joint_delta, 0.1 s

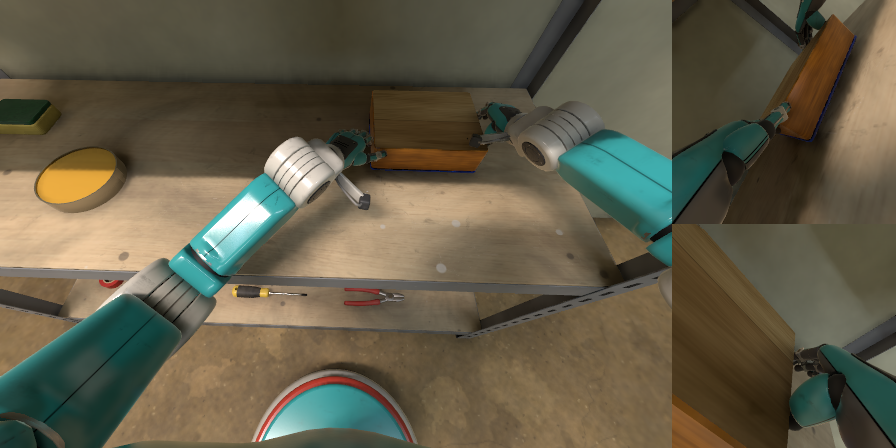R joints 81 49 -71 73 42 -31 47, 556 -231 33, 33 10 -94, 94 -6 32, 63, tips 5 -7 81, 11 70 82, 3 70 83, -8 70 80, -19 69 68. L joints 54 14 -44 95 15 -54 22, 485 -22 28, 33 -18 -93, -81 45 -38, 9, tips 45 -58 57, 12 -72 79, 4 -82 82, -13 -77 78, -28 -65 67. Torso joints 22. Head 2 60. Camera 181 0 364, 50 2 -87, 4 -100 0

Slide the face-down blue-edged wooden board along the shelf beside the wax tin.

R473487527568411443581500t506499500i502499500 L481554513551540495488503t500501500i509494498m500500500r500500500l499500500
